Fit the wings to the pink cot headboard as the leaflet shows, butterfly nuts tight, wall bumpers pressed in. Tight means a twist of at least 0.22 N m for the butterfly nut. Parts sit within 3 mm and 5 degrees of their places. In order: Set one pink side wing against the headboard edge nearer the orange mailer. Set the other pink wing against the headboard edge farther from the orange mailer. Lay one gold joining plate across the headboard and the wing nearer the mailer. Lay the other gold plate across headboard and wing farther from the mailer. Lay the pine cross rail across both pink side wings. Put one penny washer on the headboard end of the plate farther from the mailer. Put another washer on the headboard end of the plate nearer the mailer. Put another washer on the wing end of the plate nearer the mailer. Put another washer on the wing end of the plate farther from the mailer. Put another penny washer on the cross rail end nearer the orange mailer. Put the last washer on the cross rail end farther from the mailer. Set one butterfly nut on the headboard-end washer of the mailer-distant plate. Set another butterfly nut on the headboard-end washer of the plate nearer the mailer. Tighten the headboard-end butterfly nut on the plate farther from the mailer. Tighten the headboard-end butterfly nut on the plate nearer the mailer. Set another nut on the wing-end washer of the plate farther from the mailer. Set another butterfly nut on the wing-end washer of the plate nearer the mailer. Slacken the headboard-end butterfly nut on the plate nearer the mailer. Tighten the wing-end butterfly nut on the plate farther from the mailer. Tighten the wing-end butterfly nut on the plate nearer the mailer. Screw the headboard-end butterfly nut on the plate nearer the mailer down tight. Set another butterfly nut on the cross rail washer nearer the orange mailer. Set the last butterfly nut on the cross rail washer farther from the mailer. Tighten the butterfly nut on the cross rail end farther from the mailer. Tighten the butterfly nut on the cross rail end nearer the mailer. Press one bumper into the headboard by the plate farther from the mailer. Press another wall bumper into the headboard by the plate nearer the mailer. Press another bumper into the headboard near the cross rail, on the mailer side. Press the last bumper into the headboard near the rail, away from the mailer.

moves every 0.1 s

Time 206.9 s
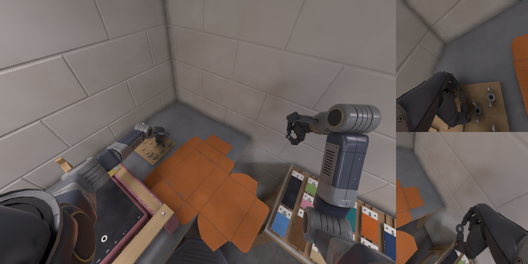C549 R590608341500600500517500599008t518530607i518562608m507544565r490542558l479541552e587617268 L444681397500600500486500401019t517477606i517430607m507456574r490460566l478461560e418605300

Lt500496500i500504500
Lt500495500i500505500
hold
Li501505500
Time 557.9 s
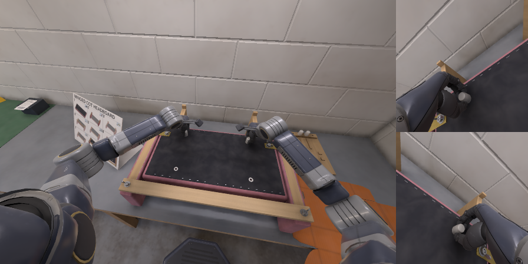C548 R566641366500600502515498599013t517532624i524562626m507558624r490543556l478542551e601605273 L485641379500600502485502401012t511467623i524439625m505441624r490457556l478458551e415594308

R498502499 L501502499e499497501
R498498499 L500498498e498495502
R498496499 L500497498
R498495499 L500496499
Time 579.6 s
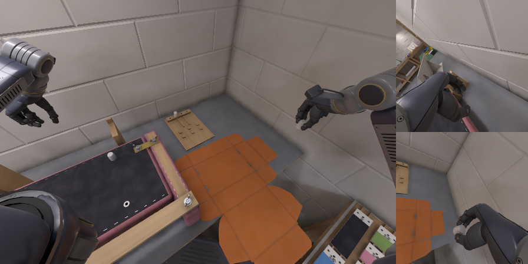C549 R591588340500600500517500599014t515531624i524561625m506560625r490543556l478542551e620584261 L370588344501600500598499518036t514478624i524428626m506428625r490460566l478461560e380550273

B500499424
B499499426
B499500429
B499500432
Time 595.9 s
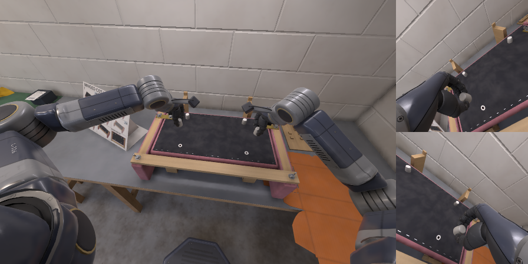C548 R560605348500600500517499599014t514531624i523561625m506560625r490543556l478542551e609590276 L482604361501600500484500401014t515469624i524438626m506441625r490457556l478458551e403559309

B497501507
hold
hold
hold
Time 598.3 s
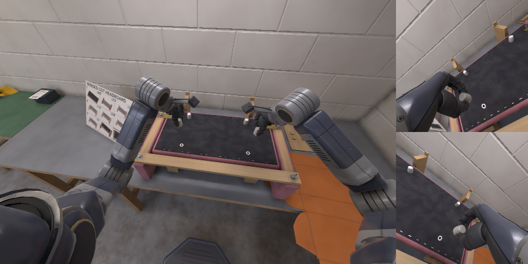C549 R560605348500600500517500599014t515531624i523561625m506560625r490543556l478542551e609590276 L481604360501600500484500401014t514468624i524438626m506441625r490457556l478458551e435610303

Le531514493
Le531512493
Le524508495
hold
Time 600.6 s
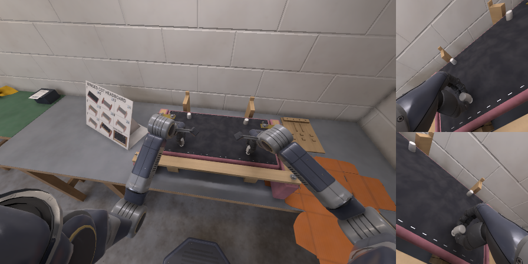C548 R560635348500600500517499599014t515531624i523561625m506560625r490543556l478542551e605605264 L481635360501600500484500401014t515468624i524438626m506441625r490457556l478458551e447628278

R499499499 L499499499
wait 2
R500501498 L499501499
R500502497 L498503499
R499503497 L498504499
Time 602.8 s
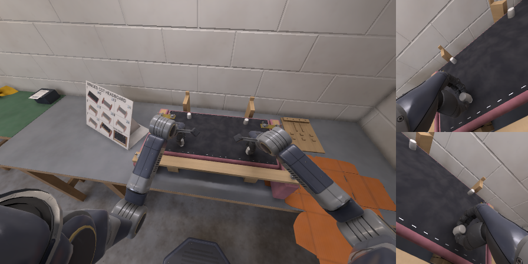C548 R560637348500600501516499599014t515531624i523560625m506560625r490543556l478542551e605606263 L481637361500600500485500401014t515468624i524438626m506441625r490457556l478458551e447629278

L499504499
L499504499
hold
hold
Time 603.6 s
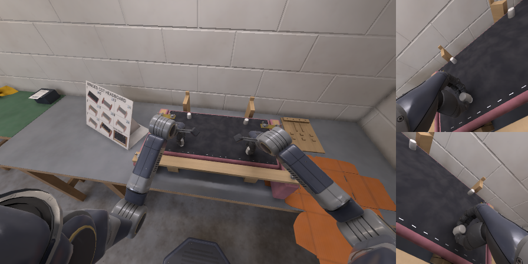C548 R560637348500600501516499599014t514530624i523560625m506560625r490543556l478542551e605606263 L481636360500600500485500401014t515468624i524438626m506441624r490457556l478458551e447629278

hold
hold
hold
L500501499t501484495m500505498
L500502500
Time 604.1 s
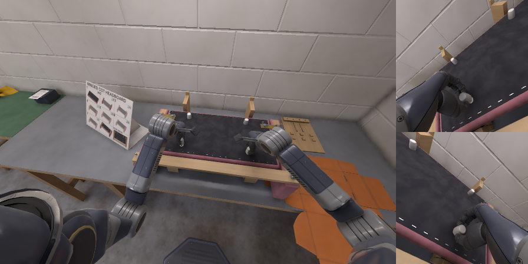C548 R560637348500600501516499599014t515531624i523560625m506560625r490543556l478542551e605606263 L481636360500600500485500401014t515468624i524438626m506441625r490457556l478458551e447628278

L500504500
L499504499
L499504499
L500504499
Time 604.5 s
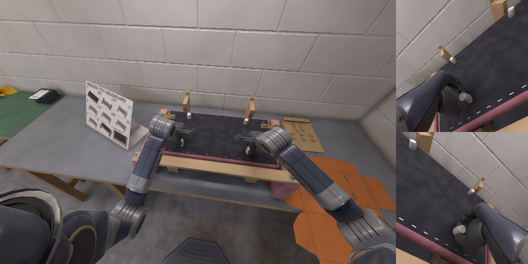C548 R560637348500600501516499599014t515531624i523560625m506560625r490543556l478542551e605606263 L481637361500600500485500401014t514468624i524438626m506441625r490457556l478458551e447629277

hold
hold
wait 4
L500500500
hold
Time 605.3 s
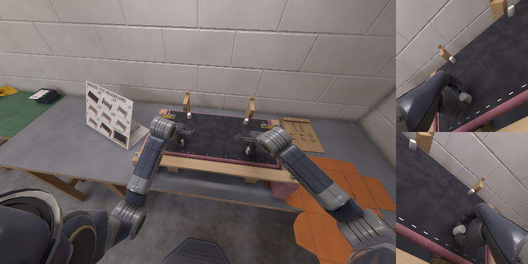C548 R560637348500600501517499599014t515531624i523560625m506560625r490543556l478542551e605606263 L481638361500600500485500401014t514468624i524438626m506441625r490457556l478458551e447629277

L500500499
hold
R500502499t502521494i498488496m500492497 L500500499t504481494i498514495m500507497
R500504499t503531487i498483493m499487494 L500502499t505471488i497519493m499512494l500500501
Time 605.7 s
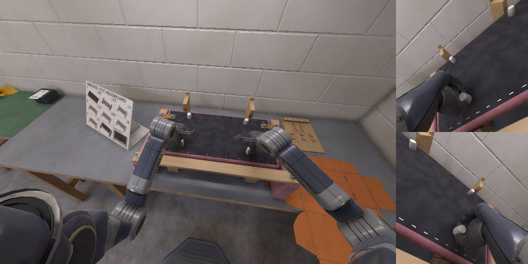C548 R560637348500600501516499599014t514531624i523560625m506560625r490543556l478542551e605606263 L481638361500600500485500401014t514468624i524438626m506441625r490457556l478458551e447629276

R500507499t504532486m499486493 L500505499t505469486i496520492m499513493
R500510499t505533486i497482492m499485493 L500507499t505468486i496520492m499514493
R500512499 L500507500l501500500
R500514499t505532486i496484494m500484492 L500509500
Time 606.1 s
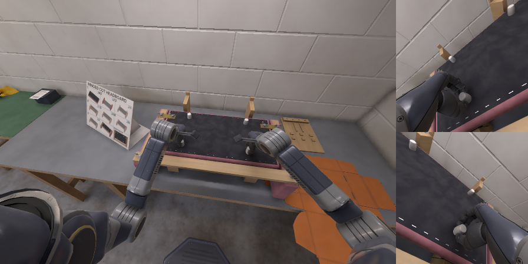C548 R560638349500600502517498599013t514532624i524560625m505560625r490543556l478542551e605607264 L481640362500600501485501401011t513467624i526439626m504443624r490457556l478458551e447630277

R500517499 L500512500
R500520499 L501514500t506469487i495521492m501511495
R500522499 L501516500t506468486i495518493m501512494
R500522499
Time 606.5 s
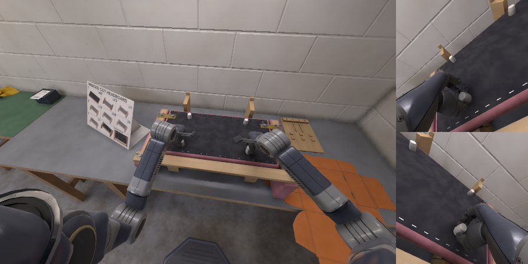C548 R561639350500600503516497599013t513534623i524562626m506562625r490543556l478542551e605608264 L481641363501600503485503401011t513466624i526439626m504443624r490457556l478458551e448630277

hold
L502516501
hold
L501515501
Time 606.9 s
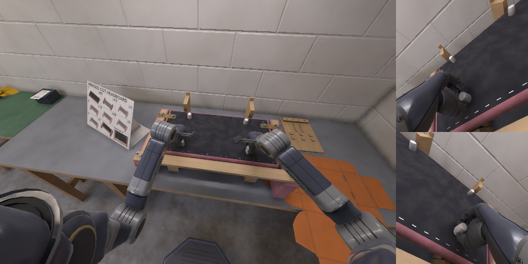C548 R561638350500600504516496599013t513535622i524563626m506563625r490543556l478542551e605608264 L481640363501600503485503401011t513467624i526439626m504443624r490457556l478458551e448630277

R500518500 L501512501
R500514500e501500499 L501509501
R500510500 L502506501
R500506499 L501503500
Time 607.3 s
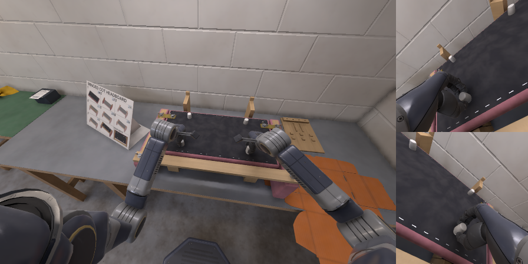C548 R560638349500600502517498599013t514535623i524563626m506563626r490543556l478542551e605607264 L481640362500600501485501401011t513467624i525439626m504443624r490457556l478458551e447630276

R500503499 L501501500
R500499499 L501499500
R500498499 L501497500
R500497499 L501497500
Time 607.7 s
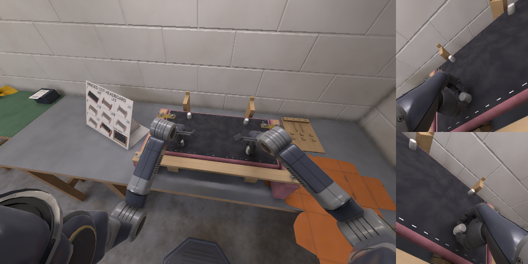C548 R560637348500600500517500599013t514534623i523562626m506562625r490543556l478542551e605606263 L481639361500600500485500401011t513467624i525439626m504443624r490457556l478458551e447629276

hold
hold
hold
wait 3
Rt504531486m499483492
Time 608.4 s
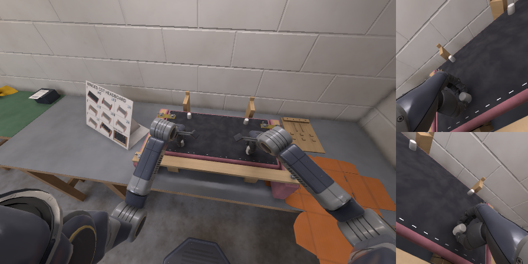C548 R560637348500600500517499599013t514534623i523562626m506561625r490543556l478542551e605606263 L481640360500600500485500401011t513467624i525439626m504443624r490457556l478458551e447629275

R500501499
hold
hold
hold
Rt502517494i499490497m501492497
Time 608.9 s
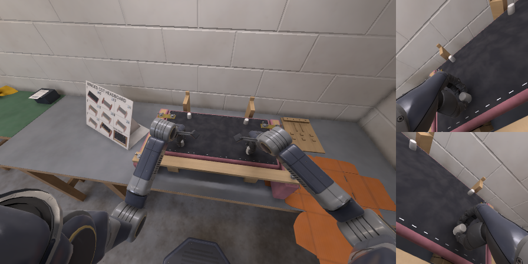C548 R560637348500600500517499599013t514534623i523562626m504561625r490543556l478542551e605606263 L481640360500600500485500401011t513467624i525439626m504443624r490457556l478458551e447629275

Rt500501500i500499500m500499500
Rt500499500i500502500m500501500
Rt500498500i499503500m499503500
Rt500497499i499504499m500504499
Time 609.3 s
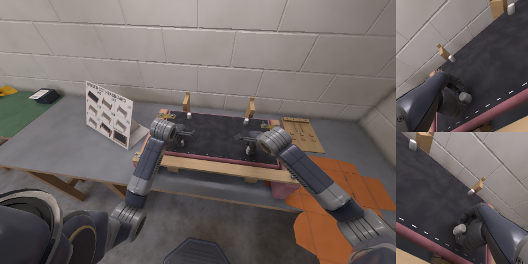C548 R560637348500600500517499599018t514531624i523565626m504564626r490543556l478542551e605606263 L481640360500600500485500401011t513467624i525439626m504443624r490457556l478458551e447629275

Rt500492500i500507500m500508500r500499502l500499501
Rt501492501i500507500m501508500r500500504l501498505
Ri501504500m502505500r500499504l500499503
Rr500498506l501498504
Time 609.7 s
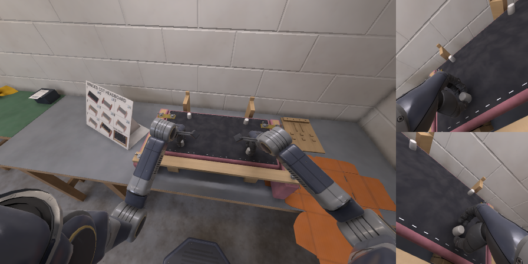C548 R560637348500600500517499599033t515523624i523572626m506571625r490542560l478540554e605606263 L481640360500600500485500401011t513467624i525439626m504443624r490457556l478458551e447629275

Rr500498505l501498503
R501501499r500500503l501498503
R502505498r500500502l500500502
R502506498t500506500i500494500m500495500r500499502l500501502
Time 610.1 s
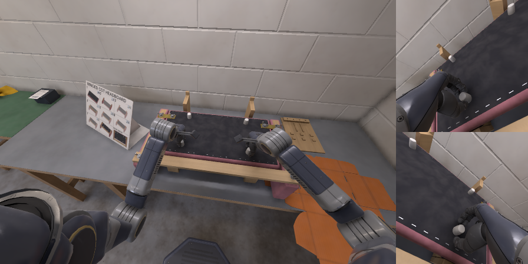C548 R561639348500600500517500599034t515523624i524571626m506571625r490541564l479539558e605607262 L481640360500600500485500401011t513467624i525439626m504443624r490457556l478458551e447629275

Rt500505500r500499502
Rt500505500i500494500m500495500
Rt500505500i500494500m500495500
Ri500494500m500495500
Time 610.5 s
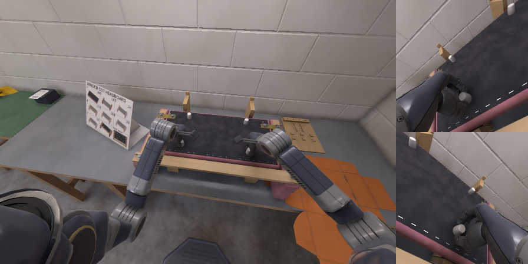C548 R561639348500600500517499599020t515529624i524564626m506564625r490540566l479539559e605607262 L481640360500600500485500401011t513467624i525439626m504443624r490457556l478458551e447629275

Rt500504500i500496500m500495500 Lm501513492
Rt500505500i500500499m500495500
Rt501506498i499494498m500497498
Rt502519493i498488496m500492495r500500498l500500498
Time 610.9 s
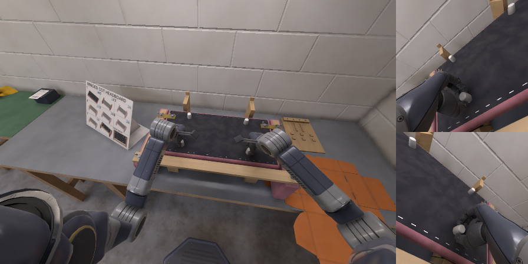C548 R561639348500600500517499599016t515531625i524562625m506562625r490540566l479539559e605607262 L481640360500600500485500401011t514467624i526439626m505443624r490457556l478458551e447629275

Rt503526490i497484495m499488494r500500497
Rt503525490l501500497
Rt503524491r500500497
Rr500500497l501501498
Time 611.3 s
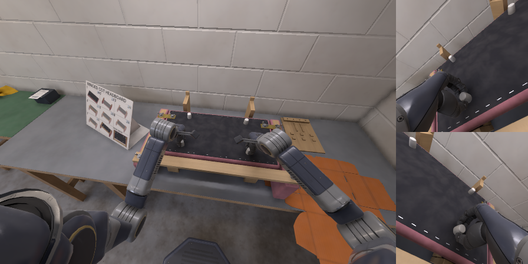C548 R561639348500600501517499599013t515533624i524562626m505561625r490540562l479539556e605607262 L481640360500600500485500401011t514467624i526439626m505443624r490457556l478458551e447629275

Rl501501498
Rr500500497l500500498
R501501499l500500498
R501504499
R501506499r500501498l500501498
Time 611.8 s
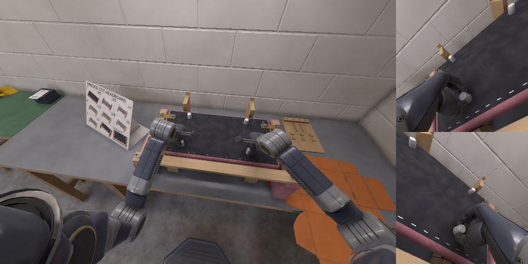C548 R561639348500600501516499599013t515533624i523562626m505561625r490540559l479540553e605607261 L481640360500600500485500401011t514467624i526439626m505443624r490457556l478458551e447629275

R500509499t503527489i498484494m500488494
R501511499t503530486i497482493m500486493r500501498
R501514498t504534484i497481492m500485492r500501499l500501499 L502497500
R501516498
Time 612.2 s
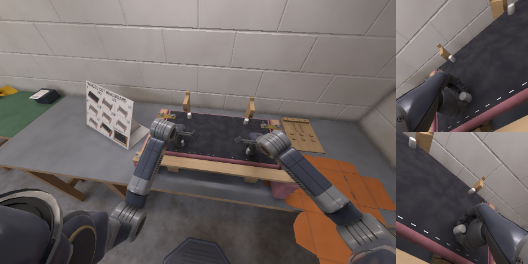C548 R561640349500600502516498599013t514533624i524561625m505560624r490541557l478541552e605608262 L481640361500600500485500401011t514466624i526438626m505442625r490457556l478458551e448629276

R501518498m500485493r499501499
R501519498r499501499
R501519498 Lt505470486m500515491
hold
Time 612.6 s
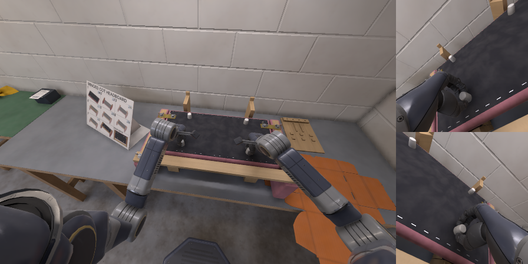C548 R561640349500600503516497599012t514533623i524560625m505560624r490542556l478542551e605609262 L481640361500600500485500401011t514466624i526438626m505442625r490457556l478458551e448629277

hold
hold
R501515498 L501497501500500500500
R501512498e501499500
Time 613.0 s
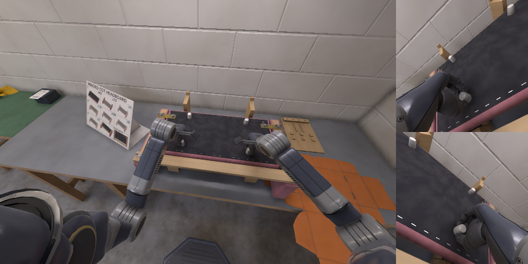C548 R561640349500600503516497599012t514533623i525560625m505561624r490542556l478542551e605609262 L481640361500600500485500401011t513466624i525438626m504443624r490457556l478458551e448629277

R501509498
R501506498
R501503498
R501500498
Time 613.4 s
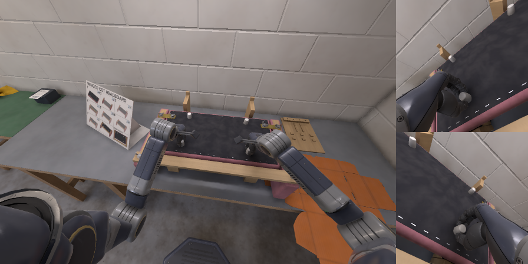C548 R561640348500600501517499599013t514533624i525560625m505561624r490542556l478542551e605607262 L481640361500600500485500401011t513466624i525438626m504443624r490457556l478458551e447629276

R500499498
R500498498
Lm502513493
hold
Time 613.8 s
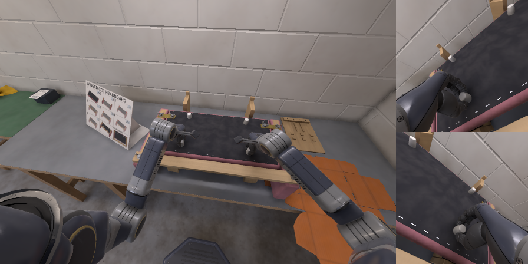C549 R561639348500600500517499599013t514533624i525561625m505561625r490542556l478542551e605607261 L481639360500600500485500401011t513466624i525438626m504443624r490457556l478458551e447629275

hold
Rt504530487i496483494m500485493r500501499
Rt505533485i496481493m500484492 L503498499
R500499499t504530487i496482494m500485493 L503499499
R500501499t503520493i497488496m500490496 L503501499t501475490i496514495m499510494
